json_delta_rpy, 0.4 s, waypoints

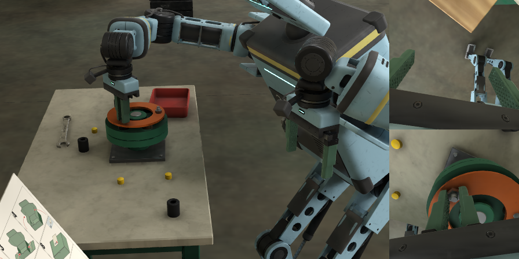R 551 -207 134, 1 0 -100, 23 -97 0, 16. L 361 393 250, 0 0 -100, 0 -100 0, 110. Base. Camera 993 1224 817, -38 -82 -44, -90 43 -2

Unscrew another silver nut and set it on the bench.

{"right": {"position": {"x": 0.1, "y": 0.0, "z": -0.1}, "rotation": {"roll": 0.0, "pitch": 0.6, "yaw": 52.4}, "grip": 0.07}, "left": {"position": {"x": -0.2, "y": -0.2, "z": -0.1}}}
